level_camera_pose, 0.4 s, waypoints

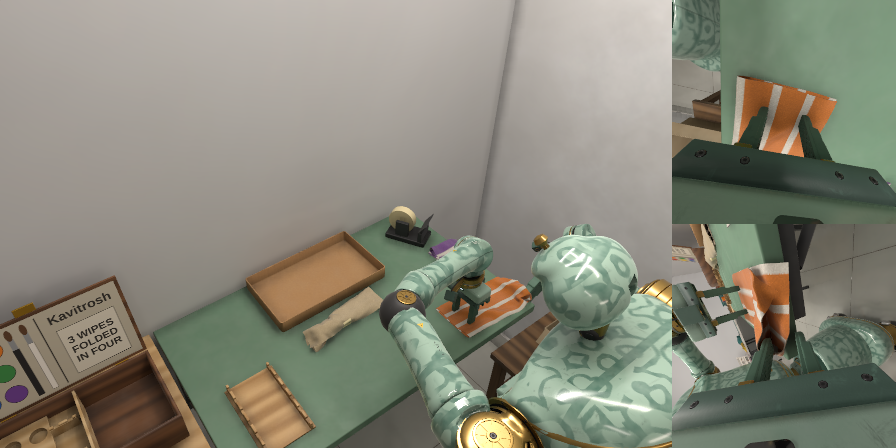R 477 1082 993, -72 49 -50, 39 87 29, 32. L 291 1072 926, 1 100 0, -58 1 81, 44. Base. Camera 1087, -2 64 77, 100 4 0
R619771498428549450539587529032 L573768482501600500442501581044 B500500500

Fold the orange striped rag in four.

R619770500 L573768482501600500442500581054
